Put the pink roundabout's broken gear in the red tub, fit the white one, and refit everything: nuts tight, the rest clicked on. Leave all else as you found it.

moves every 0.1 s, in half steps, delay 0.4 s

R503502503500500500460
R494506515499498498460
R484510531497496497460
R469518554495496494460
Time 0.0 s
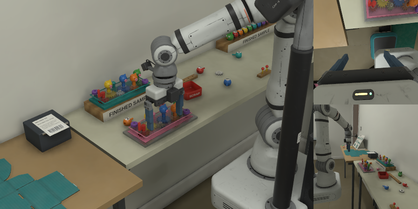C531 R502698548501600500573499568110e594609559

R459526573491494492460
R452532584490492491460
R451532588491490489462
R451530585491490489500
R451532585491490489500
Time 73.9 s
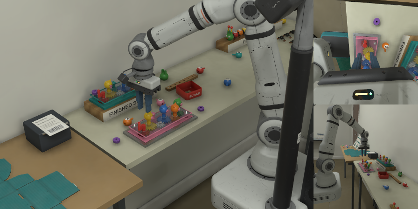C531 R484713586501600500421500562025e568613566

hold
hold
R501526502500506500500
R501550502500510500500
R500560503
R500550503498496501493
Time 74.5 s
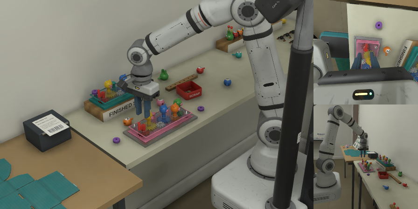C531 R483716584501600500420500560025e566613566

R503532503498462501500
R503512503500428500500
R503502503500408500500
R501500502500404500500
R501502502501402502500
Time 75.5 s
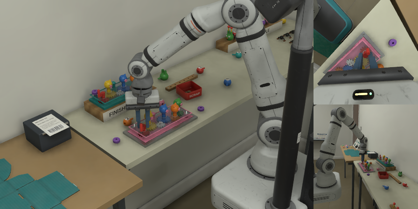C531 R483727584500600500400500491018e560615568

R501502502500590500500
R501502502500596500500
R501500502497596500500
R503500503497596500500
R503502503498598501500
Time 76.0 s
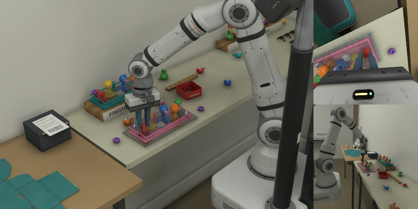C531 R483728584500600500406500466018e561615568

R501502502500598500500
R501502502500596500500
R503502503500596500500
R503502503498596501500
R501502502498586501506
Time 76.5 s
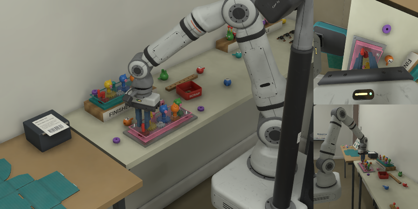C531 R483727584500600500410500543018e561615568

R501502502500528500500
R501502502500468500500
R503502503499460498500
R503502503499482498500
R503502503500496500500
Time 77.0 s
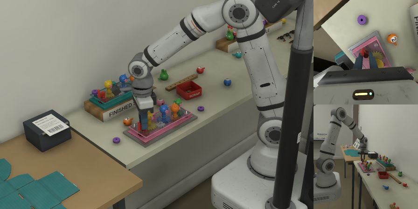C531 R483727584500600500476500597021e561615568

hold
hold
hold
R501482502499504498500
R501462502500510497500
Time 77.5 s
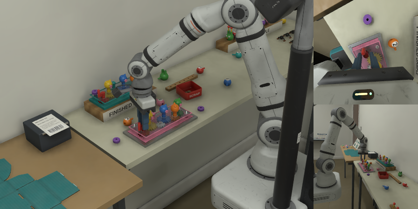C531 R483728584500600500456500590024e560615568

R500444500501522494500
R494442499498532491516
R479454497498536488500
R462476492498536488500
R447494487500534490500
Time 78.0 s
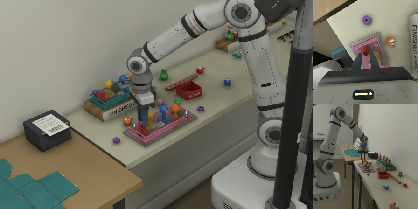C531 R483722584502600500461500592024e562614567

R440500484500534490500
R442506483500536490500
R449514485500536490500
R457522489500536490500
R464532491500536490500
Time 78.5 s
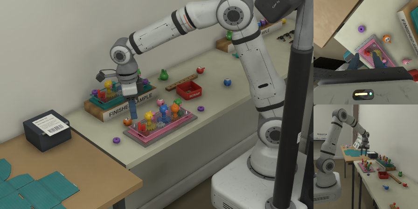C531 R474714581511599498492503600040e556616568

R472546492500536490500
R482554494500534490500
R493552498498528491500
R498542501498522494500
R503524503
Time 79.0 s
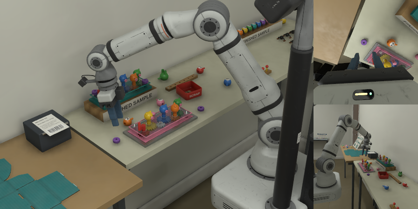C531 R462719578519598493525502597040e540624569

R503510500500504500500
R503502500
hold
hold
R501516502
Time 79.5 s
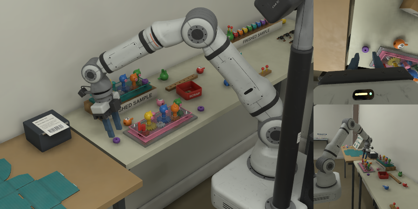C531 R460729577524596489543500590040e532630571

R501532502
R503540500
R503536500
R504522502
hold
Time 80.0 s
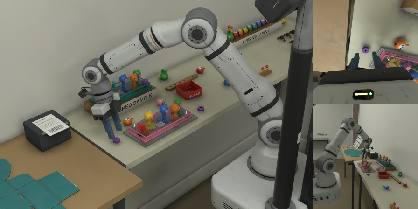C531 R460730577523597489543500590040e532631571

hold
R501500502500500500481
R501502502
hold
hold
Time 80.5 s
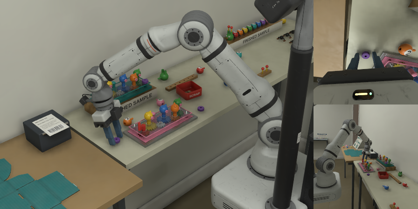C531 R460736577523597489543500590040e529633572

hold
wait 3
R503476503
R508450506
R531438528
R556446552
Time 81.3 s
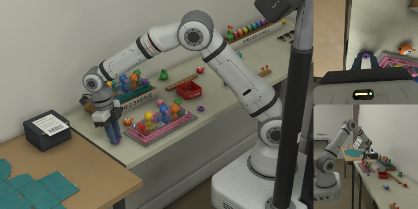C531 R460736577523597489543500590024e529633572

R572460568
R572478565500498500500
R547506541
R520528517
R503534503
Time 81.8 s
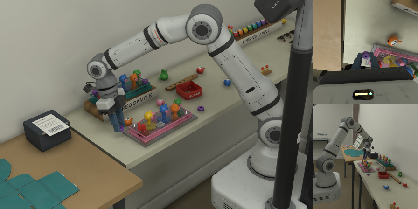C531 R465725582523597489543500590024e537627573

R501524502
hold
hold
R501502502
hold
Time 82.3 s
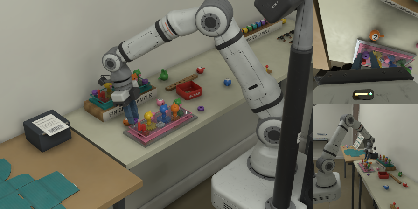C531 R475726591523597489542500591024e543624576

R501502502500500500510
R501502502500500500503
R500502503
R492506512
R483510520
R482510510
R492506494
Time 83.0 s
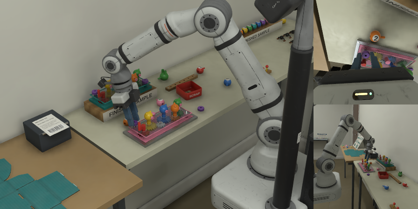C531 R475728591523597489542500591031e542624576

R522502479
R545500476
R544502487
R519502505
R484502524
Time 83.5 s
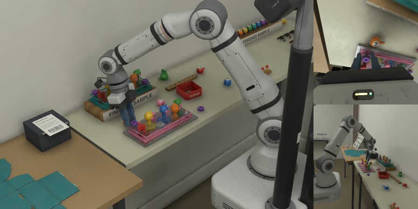C531 R472729592523597489543500590027e539626577

R459502529
R462502516
R485502497
R520502481
R545502476
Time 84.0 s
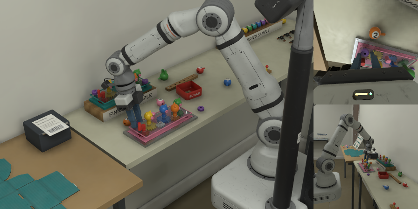C531 R477729590523597489542500591028e543624576

R544502487
R519502505
R484502524
R459502529
R463502515
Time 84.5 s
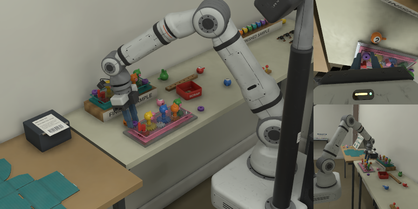C531 R476729590523597489542500591028e542624575

R485502497
R519502479
R543502477
R544502487
R521502506
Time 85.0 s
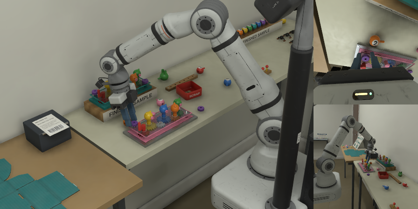C531 R472729592523597489542500591027e539626577

R485502523
R458502527
R462502516
R485502497
R520502481
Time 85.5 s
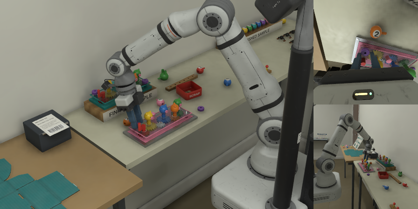C531 R478729589523597490542500591027e544623575

R545502476
R544502487
R521502506
R484502524
R458502527
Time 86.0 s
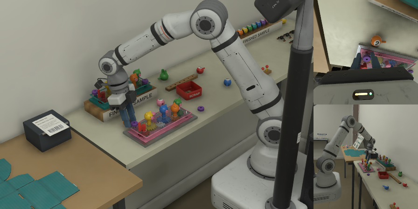C531 R473729591523597489542500591028e540626576

R462502516
R485502497
R520502481
R545502476
R543502486
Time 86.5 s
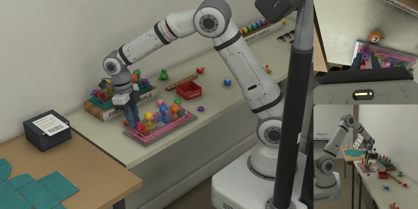C531 R475729591523597489542500591028e541626577

R519502505
R484502524
R459502529
R462502516
R485502497
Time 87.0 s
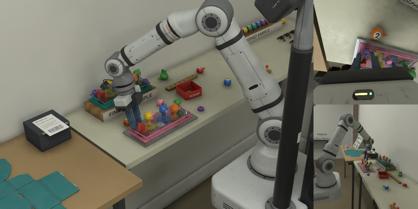C531 R478729589523597490542500591027e544623575

R520502481
R545502476
R543502486
R519502505
R484502524
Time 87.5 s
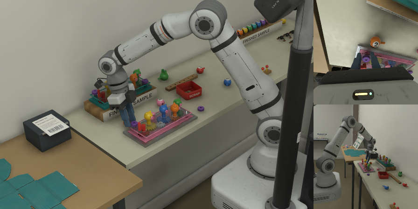C531 R472729592523597489543500591027e539627577

R459502529
R463502515
R485502497
R520502481
R545502476
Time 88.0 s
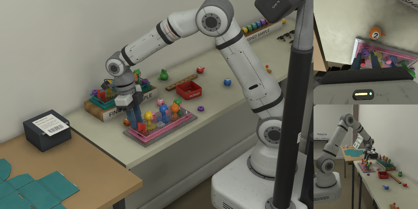C531 R478729590523597489542500591028e543624576

R544502487
R519502505
R484502524
R459502529
R462502516
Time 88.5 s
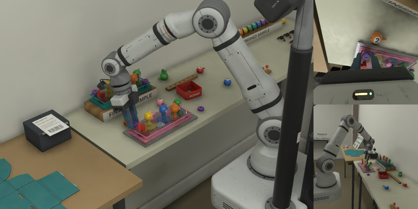C531 R474729590523597489542500591028e542624575

R485502497
R520502481
R545502476
R544502487
R521502506
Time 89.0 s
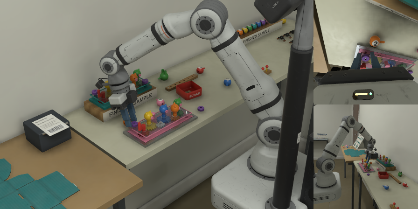C531 R472730592523597489542500591027e539627577

R485504523
R458502527
R462504516
R482504500500498500500
R508502491500484500500
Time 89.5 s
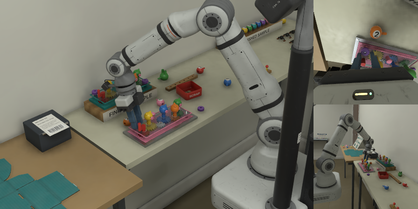C531 R478730589523597489542500591027e544623575

R523502494501472502500
R523502496500478500500
hold
R501502502500498500500
hold
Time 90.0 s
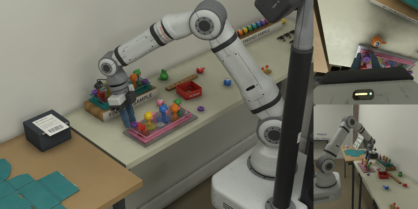C531 R472730591524597490538500592027e539626576

hold
R503502503500488500500
R503502503500478500473
R503500500500482500500
hold
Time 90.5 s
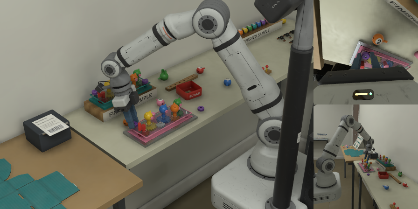C531 R475730591525597493529500596027e541625575

R503502503
R503502503500502500500
R503502503500512500500
R501502502500524500500
R501502502500532500500
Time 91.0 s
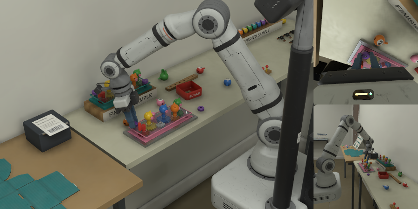C531 R475730591525597495518500598023e541625574

R501502502500530500500
R503502500500520500500
hold
hold
hold
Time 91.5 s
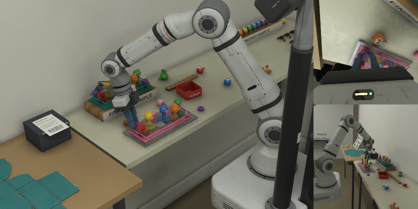C531 R475730591525597492531500595023e541625575

R503502503498516501500
R503502503498530501500
R503502503500536500500
R503502500500534500500
R501502502500524500500
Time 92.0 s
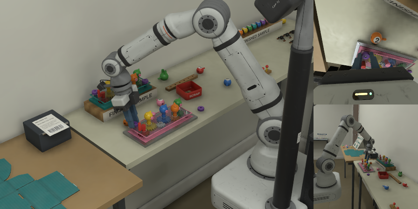C531 R475730591524597490539500592023e541625576

hold
hold
R501502502500502500510
R501502502500502500509
hold
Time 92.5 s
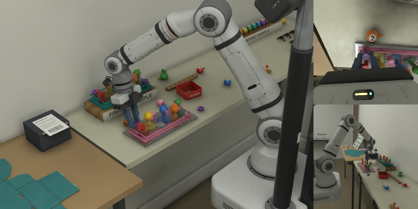C531 R475730591521597485559500581024e542625577

hold
R503498503
R503476503500498503500
R503450503502496506507
R513426510505494509500
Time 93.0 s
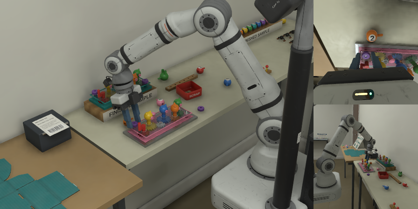C531 R475730591520597484561500579033e542625577

R528418518507490512500
R557446534508488516500
R582482546510486518500
R596504553508486516500
R599508553507488515500
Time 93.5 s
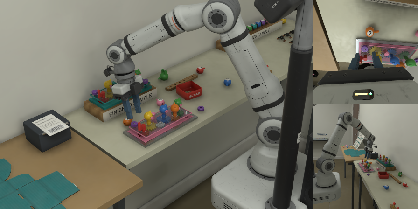C531 R476720591517598486559501580037e548621575

R600510555509490514500
R600510555509488514500
R600510555509488514500
R598510556509488514500
R598510556509488514500
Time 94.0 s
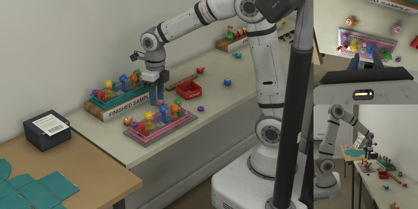C531 R495714602503600495549503587040e571612571

R597512555510488515500
R588528549508488516500
R574546542508488516500
R548560530507490512500
R525560518506492508500
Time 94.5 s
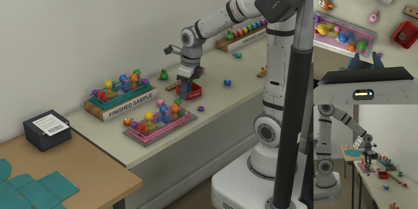C531 R521716616489599502540502592040e588610563

R509540508
R505518503
hold
hold
hold
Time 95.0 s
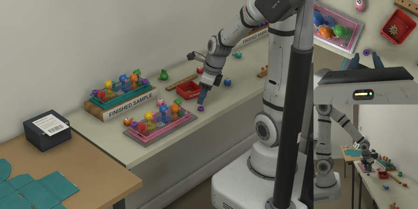C531 R536728624475597508530500595040e590609564

R504518502
R505534503
R505544503
R504540502
R504526502
hold
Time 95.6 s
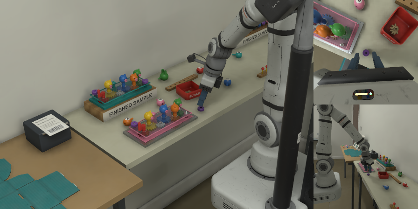C531 R536729624476597508530500595040e589610565

hold
R504504502500500500481
hold
hold
hold
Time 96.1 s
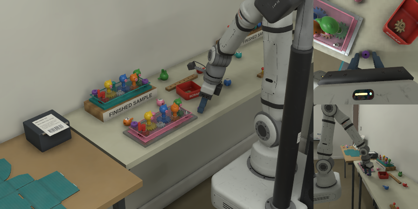C531 R536736624476597508530500595040e585610571

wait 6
R505506503
hold
hold
hold
R503480500
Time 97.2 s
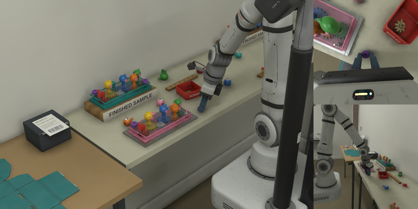C531 R536736624476597508530500595024e586610571

R497454497
R475442474498500501500
R449450451
R434464436
R436480436
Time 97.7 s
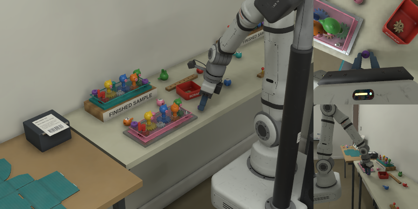C531 R536733624476597508530500595024e586610569

R460506461
R486528486
R500534503
R503526503
hold
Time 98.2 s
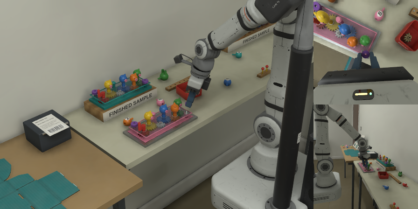C531 R524723612476597508530499595024e593609558

hold
R504504505
hold
R504504505500498500510
R503504503500498500503
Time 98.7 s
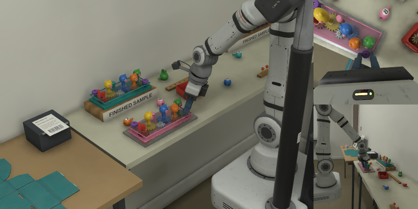C531 R522728609475597508530500595024e590609561

R501504504
R492508512
R484510518
R485510510
R496506495
